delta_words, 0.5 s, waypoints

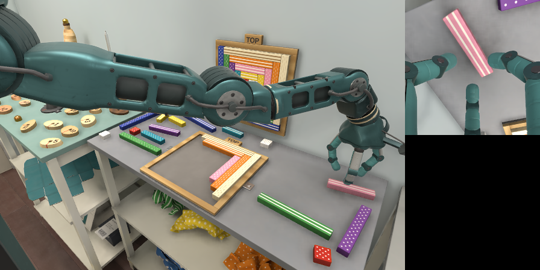R 354 418 494, 0 100 0, -100 0 -3, 44, tips 0 -31 152, 26 15 153, -26 15 152. Base. Camera 472, -2 52 86, 100 3 0

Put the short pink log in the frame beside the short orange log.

R down 18 open 1i500500500m500500500 B500500500
